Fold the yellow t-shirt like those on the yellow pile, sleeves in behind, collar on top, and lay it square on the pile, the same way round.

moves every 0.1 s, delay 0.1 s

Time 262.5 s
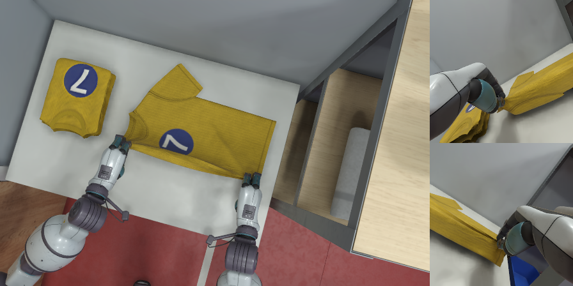C586 R528819243513586550522448583000t522555651i530571654m506566652e514843097 L428819270513586549478551417000t519447651i526431654m506433653e334828154

R496515485502500500500 L496516485502500500500
R497515486502500499500 L496516486502500499500
R497516486502500499500 L496516486502500499500
R496516486503500499500i499477490 L496515486503500499500
R496516486503500499500 L496516486503500499500e494505477
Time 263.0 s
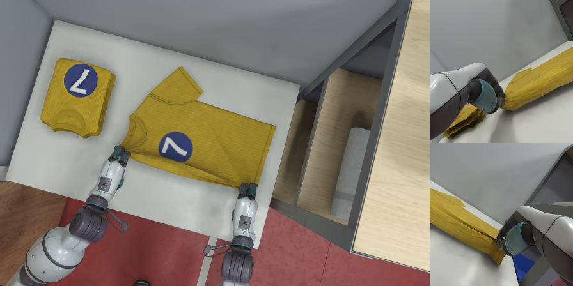C586 R526827236514583553521445581000t522555651i529571654m506566652e510845083 L426827262514584553478555419000t519447651i526431654m506433653e330831142

R497514487 L496515487502499500500e495504480
R497512489501500500500t504523489 L497512489501499500500
R497510491501500500500 L498510491501500500500
R498508492t501492504i505501501m500504503 L498509492
R499504495t501495504i505497501m500501504
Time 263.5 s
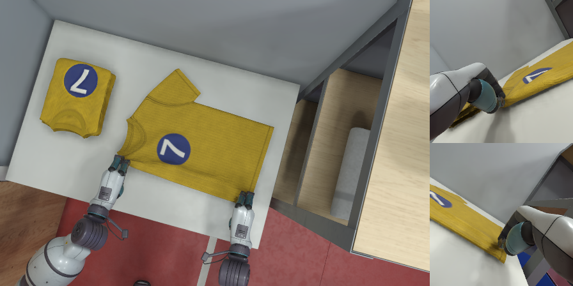C586 R524834230515582556520442579000t521557650i525570654m506564651e506845072 L424833256514582555479557421000t519447651i526431654m506433653e328833132

Rt500497503m500500503
Rt500502501i501494500m500497501 L500500500
Ri500493500m500495500
Ri500493499 L500500500
Rt501511496i499491497m500496498
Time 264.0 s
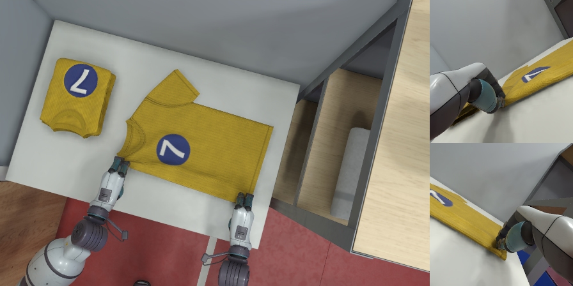C586 R524834229515582556520442579000t521552654i530567656m506563655e505845070 L424834255514582555479557421000t519447651i526431654m506433653e328834131

Rt503526490i499482493m500492495
Rt505537483i498475488m501488493
Rt505537483i498475488
hold
hold
hold
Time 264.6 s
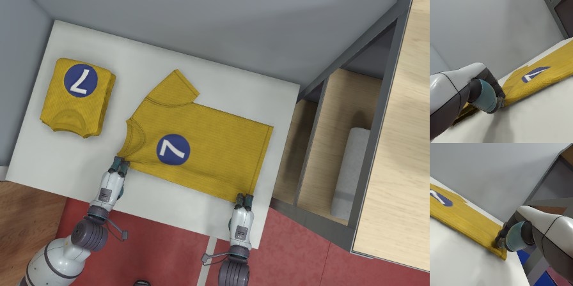C586 R524834229515582556520442579000t521556653i531565655m506560654e505845070 L424834255514582555479557421000t519447651i526431654m506433653e328834131

hold
hold
Rt501496500i499499499m500504500
Rt500496500i499500500m499505501
Rt503525489i498481492m500492496
Rt505537483i498474488m501487494
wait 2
